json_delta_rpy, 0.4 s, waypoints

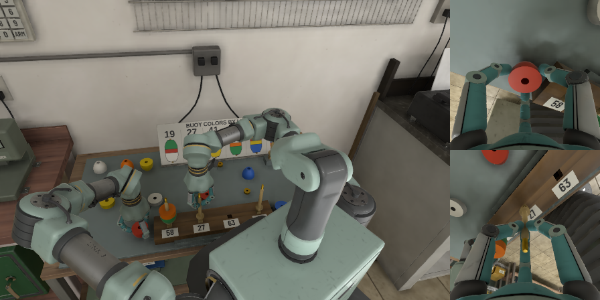R 429 -43 147, 0 0 -100, -99 17 0, 5, tips 0 -11 145, 9 5 145, -9 5 145. L 522 149 48, 0 0 -100, 54 -84 0, 52, tips 0 34 146, 29 -17 146, -30 -17 146. Base. Camera -112 277 890, 61 -48 -63, -59 -80 3

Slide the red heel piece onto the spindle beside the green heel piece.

{"right": {"position": {"x": -0.1, "y": 0.0, "z": 5.5}, "grip": 0.09, "thumb": {"thumb_x": 0.0, "thumb_y": -4.7, "thumb_z": 0.4}, "index": {"index_x": 3.8, "index_y": 2.1, "index_z": 0.5}, "middle": {"middle_x": -3.9, "middle_y": 2.5, "middle_z": 0.4}}, "left": {"position": {"x": -0.2, "y": 0.0, "z": 33.7}, "rotation": {"roll": 0.1, "pitch": -0.2, "yaw": -0.5}, "grip": 0.23, "thumb": {"thumb_x": 0.0, "thumb_y": -30.8, "thumb_z": -13.5}, "index": {"index_x": -36.4, "index_y": 20.9, "index_z": -21.9}, "middle": {"middle_x": 36.2, "middle_y": 20.5, "middle_z": -21.0}}, "base": {"forward": 0.5, "left": -0.7, "turn_left": 0.0}}
